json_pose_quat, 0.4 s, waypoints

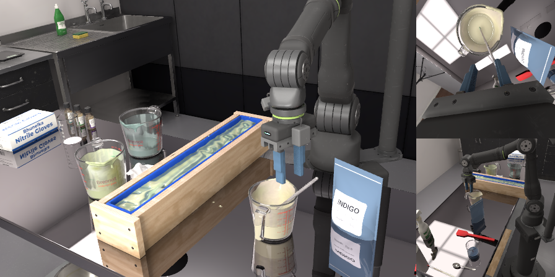R 313 393 176, -1 7 -100, -91 -41 -2, 42. Camera 602 1174 656, -14 -89 -43, -98 19 -7
{"arm": {"position": [0.313, 0.393, 0.176], "rotation": [0.026, -0.840, 0.541, 0.022], "gripper": 0.042}}

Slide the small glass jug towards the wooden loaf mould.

{"arm": {"position": [0.344, 0.398, 0.162], "rotation": [0.018, -0.682, 0.731, 0.010]}}
